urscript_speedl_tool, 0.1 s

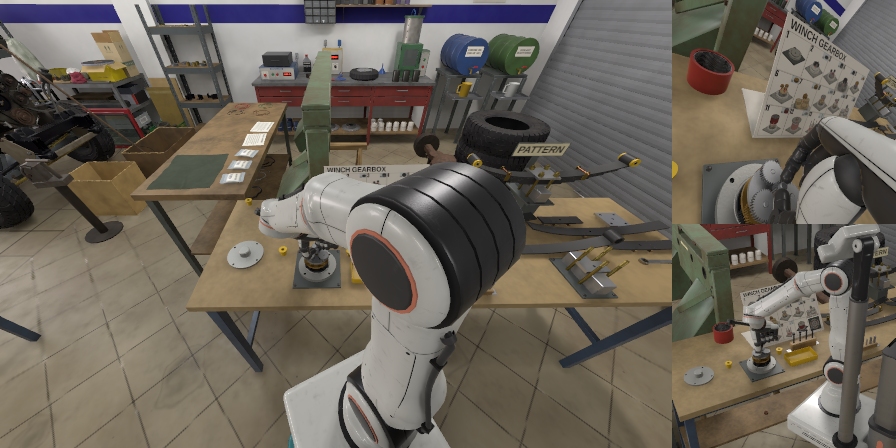R -64 616 518, -1 100 0, 64 0 77, 1, tips 24 50 155, 26 81 157, 9 62 95, -14 60 84, -31 58 76. Base. Camera 720, 0 69 73, 100 0 0

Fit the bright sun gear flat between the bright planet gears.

speedl(in_tool([-0.007, -0.005, 0.015, 0.00, 0.00, 0.00]), a=5)
rq_move(255)
set_thumb([0.000, 0.000, 0.000])
set_index([0.000, 0.000, 0.000])
set_middle([0.000, 0.000, 0.000])
set_ring([0.000, 0.000, 0.000])
set_little([0.000, 0.000, 0.000])
set_base([0.000, 0.000, 0.00])
